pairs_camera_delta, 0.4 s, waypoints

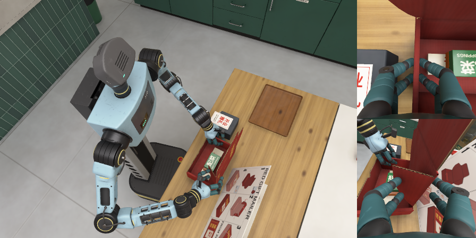R 165 273 1127, 67 -36 65, 74 34 -58, 56, tips 19 -37 131, 19 36 131, -19 36 131, -19 -36 131. L 224 122 1339, 52 60 60, -49 79 -37, 3, tips 19 10 130, 19 -9 131, -19 -10 130, -19 9 130. Base. Camera 2088, -11 -48 -87

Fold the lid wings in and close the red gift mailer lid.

R: position x=-2 y=-8 z=+7 rotation rx=-1.1 ry=+2.0 rz=-0.9 grip=-38 thumb thumb_x=+0 thumb_y=+16 thumb_z=-3 index index_x=+0 index_y=-22 index_z=-5 middle middle_x=+0 middle_y=-23 middle_z=-5 ring ring_x=+0 ring_y=+23 ring_z=-5 | L: position x=+1 y=+2 z=+5 rotation rx=-0.6 ry=-0.4 rz=+0.3 grip=-3 thumb thumb_x=+0 thumb_y=-25 thumb_z=-15 index index_x=+0 index_y=+34 index_z=-24 middle middle_x=+0 middle_y=+34 middle_z=-24 ring ring_x=+0 ring_y=-35 ring_z=-24 | base forward=+0 left=+0 turn_left=+0.0
